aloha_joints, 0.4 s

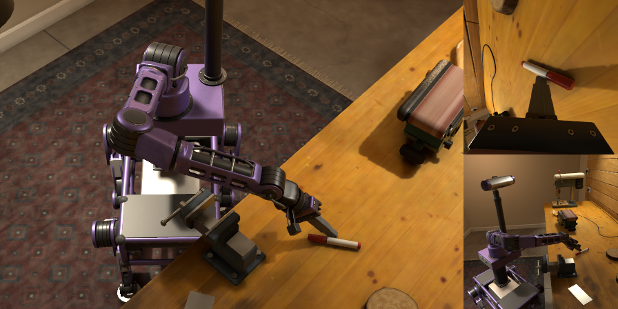R joints -163 -73 -101 99 -76 31 -88, 498 432 17, 15 70 -70, -14 -69 -71, 0. Torso joints 61. Camera 1358 86 1404, -63 6 -78, 4 100 4
[-2.848, -1.275, -1.766, 1.731, -1.323, 0.548, -1.543, 0.00, 0.061]

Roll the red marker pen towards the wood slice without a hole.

[-2.847, -1.278, -1.765, 1.726, -1.321, 0.551, -1.551, 0.00, 0.061]
